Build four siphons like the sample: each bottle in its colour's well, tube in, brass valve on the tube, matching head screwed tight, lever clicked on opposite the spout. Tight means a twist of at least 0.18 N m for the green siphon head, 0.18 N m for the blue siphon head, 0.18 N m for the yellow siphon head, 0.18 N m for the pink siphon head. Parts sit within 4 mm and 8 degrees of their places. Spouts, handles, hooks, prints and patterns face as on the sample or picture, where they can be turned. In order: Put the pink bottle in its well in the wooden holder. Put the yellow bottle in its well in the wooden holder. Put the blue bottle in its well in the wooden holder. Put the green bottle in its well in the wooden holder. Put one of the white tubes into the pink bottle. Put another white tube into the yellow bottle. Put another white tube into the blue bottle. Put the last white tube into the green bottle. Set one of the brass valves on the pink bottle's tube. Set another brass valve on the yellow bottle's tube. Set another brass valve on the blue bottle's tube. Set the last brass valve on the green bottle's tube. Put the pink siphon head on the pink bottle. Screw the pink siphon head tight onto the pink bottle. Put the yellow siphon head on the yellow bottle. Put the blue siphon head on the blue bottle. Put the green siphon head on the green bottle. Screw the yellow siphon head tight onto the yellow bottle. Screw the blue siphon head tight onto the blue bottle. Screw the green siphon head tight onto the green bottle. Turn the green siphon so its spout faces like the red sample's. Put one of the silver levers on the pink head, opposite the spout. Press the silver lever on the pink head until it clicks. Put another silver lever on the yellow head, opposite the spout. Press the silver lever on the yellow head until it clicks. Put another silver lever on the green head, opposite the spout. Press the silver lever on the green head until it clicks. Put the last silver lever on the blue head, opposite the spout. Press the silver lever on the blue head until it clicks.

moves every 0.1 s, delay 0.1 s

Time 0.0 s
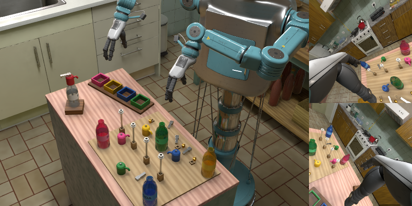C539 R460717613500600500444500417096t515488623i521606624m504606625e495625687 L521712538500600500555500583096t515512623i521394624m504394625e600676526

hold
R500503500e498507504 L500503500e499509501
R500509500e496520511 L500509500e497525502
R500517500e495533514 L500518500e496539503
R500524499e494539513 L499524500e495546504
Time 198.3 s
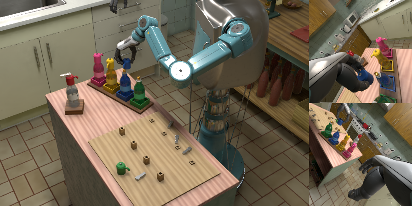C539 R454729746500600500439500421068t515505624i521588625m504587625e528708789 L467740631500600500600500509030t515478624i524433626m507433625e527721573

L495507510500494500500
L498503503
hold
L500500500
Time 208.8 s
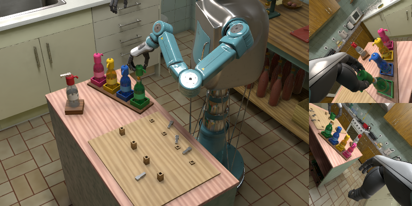C539 R454729746500600500439500421068t515505624i521588625m504587625e528708789 L483742620499600500599501513030t514477624i524432626m506431625e536723561

L499518501500502500500
L499516500
L500513500
L501510500
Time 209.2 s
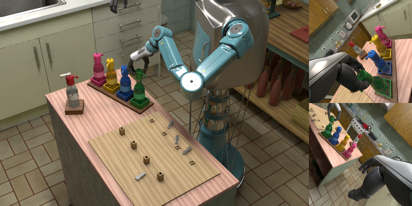C539 R454729746500600500439500421068t515505624i521588625m504587625e528708789 L482749620499600500599501510030t514477624i524432626m506431625e538726561

L500508500
L500508500
L500505500
hold
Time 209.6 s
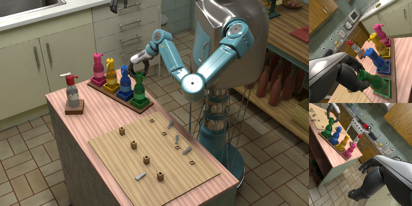C539 R454729746500600500439500421068t515505624i521588625m504587625e528707789 L482752620499600500599501510030t514477624i524433626m506431625e540728561

hold
hold
L500502500500501499500t501495499i500503499m500502499
L500502500500502499500t500499500i500500501m500501500
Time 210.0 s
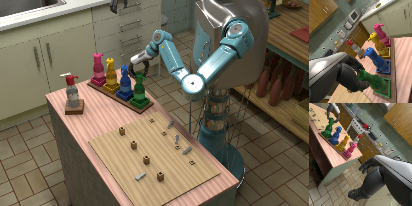C539 R454729746500600500439500421068t515505624i521588625m504587625e528708789 L483753620499600500599501510030t514477624i524433626m506431625e540728561

Lt500501500i500499500m500499500
L500501500500499500500t500501500i500498500m500498500
L500501500t500502500i500497500m500497500
L500498500500499500500t500503500i500497500m500497500
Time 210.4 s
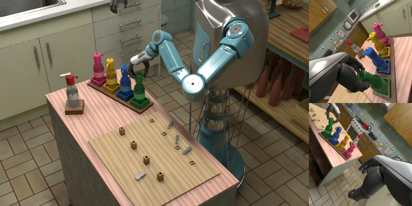C539 R454729746500600500439500421068t515505624i521588625m504587625e528708789 L483753620499600500600501510034t514479625i524431626m506430625e540728561

L500491500t501507500i500490500m500492501
L500482500i500491499m500493500
L500473500t501504500i500494499
L500467500
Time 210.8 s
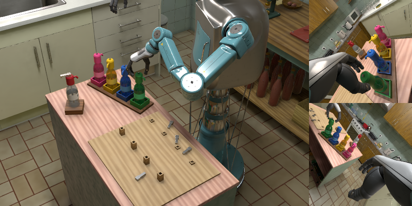C539 R454729746500600500439500421068t515505624i521588625m504587625e528708789 L483750620499600500599501510047t515484625i524423626m506423625e539727561

L500467501e488479502
L500473500e491478499
L500485500e495486499
hold
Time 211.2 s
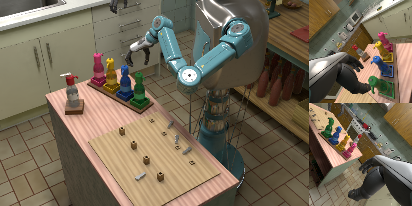C539 R454729746500600500439500421068t515505624i521588625m504587625e528708789 L483736620499600500599501510050t515486625i524421625m506421625e534719562

hold
hold
B500497502
B502489508
B503477516
